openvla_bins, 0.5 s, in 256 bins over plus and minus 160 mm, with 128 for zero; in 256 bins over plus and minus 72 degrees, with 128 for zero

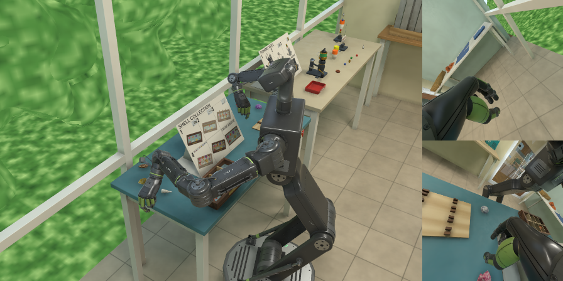R 194 -148 2481, 0 83 56, 45 50 -74, 19, tips 15 23 124, 15 71 125, 6 43 74, -10 41 66, -21 39 59. L -268 288 1839, 8 88 46, 56 -42 71, 13, tips 15 -33 125, 24 -61 126, 6 -61 126, -10 -41 66, -22 -39 59. Base. Camera 1398, 0 -82 -57

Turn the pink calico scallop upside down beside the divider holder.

89 130 163 128 138 135 52 128 128 128 128 128 128 128 128 128 128 128 128 128 128 128 128 128 128 128 128 128 35 128 128 128 128 128 128 128 128 128 128 128 128 128 128 128 128 128 128
